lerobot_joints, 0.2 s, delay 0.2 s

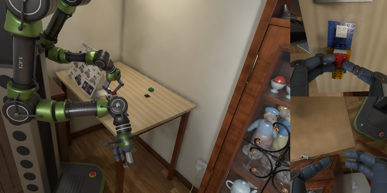R joints -6 -19 116 -43 -81 -114, 369 -278 59, -1 -12 -99, -51 86 -10, 25, tips 0 -22 130, 12 20 130, -12 20 130. L joints -11 -41 137 -29 -67 -132, 267 234 106, 1 0 -100, 85 53 1, 15, tips 0 16 129, 12 -15 130, -12 -15 131. Torso joints 675. Base. Camera 384 -860 698, 7 87 -48, 99 -2 11
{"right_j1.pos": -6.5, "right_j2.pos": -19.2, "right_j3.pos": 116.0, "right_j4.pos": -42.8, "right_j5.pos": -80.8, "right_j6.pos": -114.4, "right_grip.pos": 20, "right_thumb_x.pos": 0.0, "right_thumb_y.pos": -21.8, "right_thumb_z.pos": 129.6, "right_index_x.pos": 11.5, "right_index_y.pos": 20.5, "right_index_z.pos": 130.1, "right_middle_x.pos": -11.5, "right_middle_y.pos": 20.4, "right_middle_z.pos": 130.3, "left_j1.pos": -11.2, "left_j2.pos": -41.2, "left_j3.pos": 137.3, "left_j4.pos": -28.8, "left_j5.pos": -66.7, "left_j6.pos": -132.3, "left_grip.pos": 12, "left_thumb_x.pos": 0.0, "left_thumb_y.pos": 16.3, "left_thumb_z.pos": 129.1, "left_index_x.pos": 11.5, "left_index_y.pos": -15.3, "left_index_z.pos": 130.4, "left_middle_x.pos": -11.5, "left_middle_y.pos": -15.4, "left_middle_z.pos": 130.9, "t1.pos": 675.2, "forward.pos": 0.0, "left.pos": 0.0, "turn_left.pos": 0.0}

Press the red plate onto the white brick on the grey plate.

{"right_j1.pos": -6.5, "right_j2.pos": -19.1, "right_j3.pos": 116.0, "right_j4.pos": -42.8, "right_j5.pos": -80.8, "right_j6.pos": -114.4, "right_grip.pos": 20, "right_thumb_x.pos": 0.0, "right_thumb_y.pos": -22.0, "right_thumb_z.pos": 128.7, "right_index_x.pos": 11.5, "right_index_y.pos": 20.0, "right_index_z.pos": 130.3, "right_middle_x.pos": -11.5, "right_middle_y.pos": 20.0, "right_middle_z.pos": 130.4, "left_j1.pos": -11.4, "left_j2.pos": -41.3, "left_j3.pos": 136.3, "left_j4.pos": -29.1, "left_j5.pos": -65.8, "left_j6.pos": -131.5, "left_grip.pos": 0, "left_thumb_x.pos": 0.0, "left_thumb_y.pos": 10.4, "left_thumb_z.pos": 126.2, "left_index_x.pos": 11.5, "left_index_y.pos": -11.7, "left_index_z.pos": 128.5, "left_middle_x.pos": -11.5, "left_middle_y.pos": -11.3, "left_middle_z.pos": 128.4, "t1.pos": 675.0, "forward.pos": 0.0, "left.pos": 0.0, "turn_left.pos": 0.0}
